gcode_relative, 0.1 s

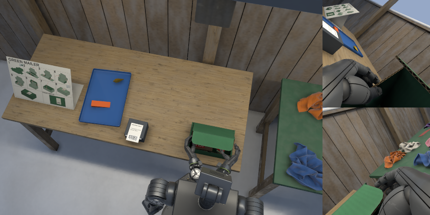R 448 -98 988, 89 35 -29, 38 -92 6, 70, tips 12 -2 104, 18 80 106, 3 81 105, -10 81 102, -23 82 89. L 481 89 934, 96 -27 5, -27 -96 -1, 0, tips 14 -48 101, 19 -61 105, 3 -60 105, -10 -59 102, -23 -57 91. Base. Camera -125 116 2594, 42 11 -90, 20 -98 -2

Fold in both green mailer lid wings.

T1 G91 G1 X14.6 Y-1.6 Z5.5 A-1.9 B-0.6 C5.1 S70.3
T2 G91 G1 X0.0 Y0.0 Z0.0 A0.0 B0.0 C0.0 S0.0
